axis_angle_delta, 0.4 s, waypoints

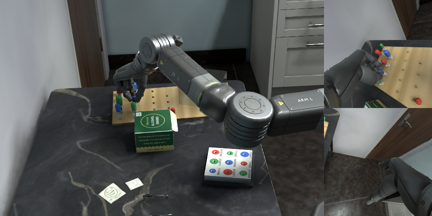R 565 -148 236, 0 0 -100, 100 0 0, 96, tips 15 -12 123, 21 106 124, 4 106 125, -13 107 122, -28 104 102. L 732 325 57, 5 -1 -100, -98 21 -5, 3, tips 15 -36 124, 24 -54 126, 6 -54 125, -10 -43 56, -22 -42 51. Camera 63 1330 796, 42 -73 -55, -88 -47 -5

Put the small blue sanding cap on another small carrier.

right position: 0.0 0.0 0.0; rotation: 0.32 -0.04 -0.95 0.1
left position: 0.1 0.0 -0.3; gripper: 0.1; thumb: 0.1 -0.8 -0.2; index: -0.1 0.4 -0.2; middle: 0.0 0.4 -0.2; ring: 0.0 0.0 0.0; little: 0.1 0.1 0.1
